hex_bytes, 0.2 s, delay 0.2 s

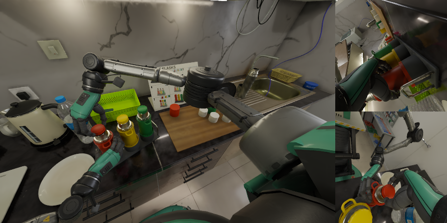R -256 326 267, 0 100 1, -47 1 -88, 37, tips 15 21 124, 24 72 125, 6 73 125, -10 41 63, -21 39 57. L -251 443 261, -49 18 85, -87 0 -50, 61, tips 15 -9 124, 21 -84 125, 4 -85 125, -13 -85 121, -27 -84 109. Base. Head -23 40. Camera 550, 1 67 74, 100 -2 0

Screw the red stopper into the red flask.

8027FF7F9807805C8DC5B7F579F82C8018328118028348178018007F17F97FE7F0800800800800800800848800800800800800800800800800800800800800800800800800800800800
